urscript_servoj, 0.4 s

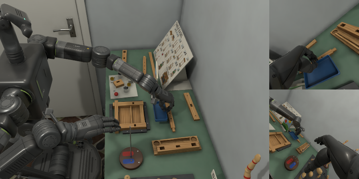R joints 96 104 -70 135 -85 45 -168, 371 -318 313, 38 18 -91, 83 38 42, 96, tips 15 -12 123, 21 106 124, 4 106 125, -13 107 122, -28 104 102. L joints 82 -4 -84 41 49 -61 53, 682 -32 74, 1 0 -100, -100 0 -1, 0, tips 15 -41 123, 24 -54 125, 6 -54 124, -10 -43 56, -22 -42 51. Torso joints 275. Base. Camera 456 -812 1021, 5 71 -71, 100 -8 0
servoj([1.6729, 1.8153, -1.2233, 2.3582, -1.4761, 0.7875, -2.9384]) # right
rq_move(0) # right
set_thumb([0.015, -0.012, 0.123]) # right
set_index([0.021, 0.106, 0.124]) # right
set_middle([0.004, 0.106, 0.125]) # right
set_ring([-0.013, 0.107, 0.122]) # right
set_little([-0.028, 0.104, 0.102]) # right
servoj([1.4328, -0.0652, -1.4599, 0.7082, 0.8498, -1.0591, 0.9209]) # left
rq_move(255) # left
set_thumb([0.015, -0.041, 0.123]) # left
set_index([0.024, -0.054, 0.125]) # left
set_middle([0.006, -0.054, 0.124]) # left
set_ring([-0.010, -0.043, 0.056]) # left
set_little([-0.022, -0.042, 0.051]) # left
set_torso([0.275])
set_base([0.000, 0.000, 0.0000])

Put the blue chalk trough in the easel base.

servoj([1.6730, 1.8147, -1.2224, 2.3595, -1.4775, 0.7885, -2.9361]) # right
servoj([1.4254, 0.0177, -1.4726, 0.9047, 0.8095, -1.1277, 1.0230]) # left
set_thumb([0.017, -0.054, 0.118]) # left
set_index([0.023, -0.048, 0.122]) # left
set_middle([0.006, -0.048, 0.121]) # left
set_little([-0.021, -0.042, 0.051]) # left
